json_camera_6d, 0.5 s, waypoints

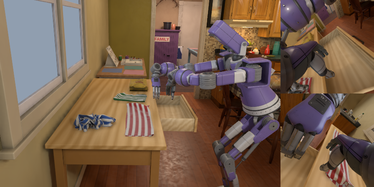R 131 17 1773, -2 97 25, -2 25 -97, 67, tips 15 6 124, 21 88 126, 4 88 125, -13 89 121. L 240 19 1778, -2 94 35, 5 35 -93, 67, tips 15 -6 124, 21 -88 126, 4 -88 125, -12 -89 121. Base. Camera 1450, 2 -95 -30
{"right": {"position": [0.131, 0.017, 1.773], "rotation": [1.000, 0.022, -0.010, -0.015, 0.250, -0.968], "gripper": 0.067, "thumb": [0.015, 0.006, 0.124], "index": [0.021, 0.088, 0.126], "middle": [0.004, 0.088, 0.125], "ring": [-0.013, 0.089, 0.121]}, "left": {"position": [0.240, 0.019, 1.778], "rotation": [0.998, 0.004, 0.060, 0.054, 0.351, -0.935], "gripper": 0.067, "thumb": [0.015, -0.006, 0.124], "index": [0.021, -0.088, 0.126], "middle": [0.004, -0.088, 0.125], "ring": [-0.012, -0.089, 0.121]}, "base": [0.000, 0.000, 0.000]}

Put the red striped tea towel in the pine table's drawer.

{"right": {"position": [0.131, 0.018, 1.773], "rotation": [1.000, 0.022, -0.011, -0.016, 0.250, -0.968], "gripper": 0.068, "thumb": [0.015, 0.005, 0.124], "index": [0.021, 0.088, 0.126], "middle": [0.004, 0.088, 0.125], "ring": [-0.013, 0.089, 0.121]}, "left": {"position": [0.240, 0.019, 1.778], "rotation": [0.998, 0.004, 0.060, 0.054, 0.351, -0.935], "gripper": 0.068, "thumb": [0.015, -0.005, 0.124], "index": [0.021, -0.088, 0.126], "middle": [0.004, -0.088, 0.125], "ring": [-0.012, -0.089, 0.121]}, "base": [0.016, 0.017, 0.000]}
